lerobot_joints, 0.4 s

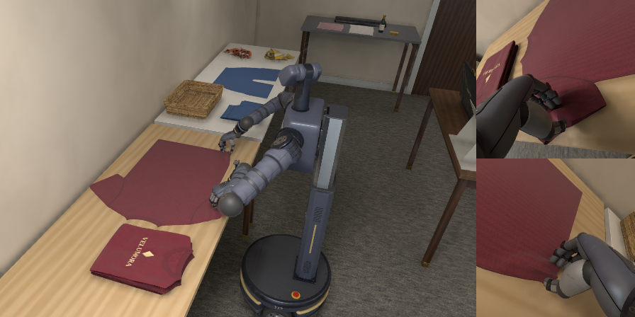R joints 40 64 -69 126 24 -67 72, 448 -245 31, -1 0 -100, 100 -3 -1, 29, tips 15 25 125, 21 69 126, 4 68 125, -13 69 122, -28 71 109. L joints 55 56 -99 140 14 -97 113, 355 208 32, 0 0 -100, -92 -39 0, 28, tips 15 -25 124, 21 -68 126, 4 -68 126, -12 -69 122, -28 -71 109. Torso joints 699. Base. Camera -35 1577 1254, 18 -81 -56, -97 -25 4
{"right_j1.pos": 39.7, "right_j2.pos": 64.3, "right_j3.pos": -69.0, "right_j4.pos": 126.3, "right_j5.pos": 23.7, "right_j6.pos": -66.9, "right_j7.pos": 71.7, "right_grip.pos": 30, "right_thumb_x.pos": 14.9, "right_thumb_y.pos": 24.7, "right_thumb_z.pos": 125.0, "right_index_x.pos": 21.0, "right_index_y.pos": 68.6, "right_index_z.pos": 125.8, "right_middle_x.pos": 3.9, "right_middle_y.pos": 68.5, "right_middle_z.pos": 125.5, "right_ring_x.pos": -12.7, "right_ring_y.pos": 69.0, "right_ring_z.pos": 121.8, "right_little_x.pos": -27.9, "right_little_y.pos": 70.6, "right_little_z.pos": 109.3, "left_j1.pos": 54.8, "left_j2.pos": 55.7, "left_j3.pos": -98.7, "left_j4.pos": 140.4, "left_j5.pos": 13.7, "left_j6.pos": -97.0, "left_j7.pos": 112.6, "left_grip.pos": 29, "left_thumb_x.pos": 15.1, "left_thumb_y.pos": -25.2, "left_thumb_z.pos": 124.5, "left_index_x.pos": 21.1, "left_index_y.pos": -68.1, "left_index_z.pos": 125.7, "left_middle_x.pos": 4.3, "left_middle_y.pos": -68.4, "left_middle_z.pos": 125.7, "left_ring_x.pos": -12.0, "left_ring_y.pos": -69.0, "left_ring_z.pos": 121.8, "left_little_x.pos": -27.9, "left_little_y.pos": -70.8, "left_little_z.pos": 109.2, "t1.pos": 698.8, "forward.pos": 0.0, "left.pos": 0.0, "turn_left.pos": 0.0}

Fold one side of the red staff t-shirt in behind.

{"right_j1.pos": 37.3, "right_j2.pos": 65.8, "right_j3.pos": -69.5, "right_j4.pos": 129.3, "right_j5.pos": 20.9, "right_j6.pos": -67.3, "right_j7.pos": 74.0, "right_grip.pos": 30, "right_thumb_x.pos": 14.8, "right_thumb_y.pos": 24.5, "right_thumb_z.pos": 125.0, "right_index_x.pos": 21.0, "right_index_y.pos": 68.6, "right_index_z.pos": 125.8, "right_middle_x.pos": 3.9, "right_middle_y.pos": 68.4, "right_middle_z.pos": 125.6, "right_ring_x.pos": -12.6, "right_ring_y.pos": 68.4, "right_ring_z.pos": 121.7, "right_little_x.pos": -27.9, "right_little_y.pos": 70.8, "right_little_z.pos": 109.3, "left_j1.pos": 53.8, "left_j2.pos": 54.9, "left_j3.pos": -99.2, "left_j4.pos": 140.4, "left_j5.pos": 12.6, "left_j6.pos": -98.4, "left_j7.pos": 113.4, "left_grip.pos": 29, "left_thumb_x.pos": 15.2, "left_thumb_y.pos": -25.9, "left_thumb_z.pos": 124.8, "left_index_x.pos": 21.1, "left_index_y.pos": -68.3, "left_index_z.pos": 125.7, "left_middle_x.pos": 3.6, "left_middle_y.pos": -68.3, "left_middle_z.pos": 125.8, "left_ring_x.pos": -12.0, "left_ring_y.pos": -69.1, "left_ring_z.pos": 121.7, "left_little_x.pos": -27.9, "left_little_y.pos": -71.0, "left_little_z.pos": 109.2, "t1.pos": 698.7, "forward.pos": 0.0, "left.pos": 0.0, "turn_left.pos": 0.0}
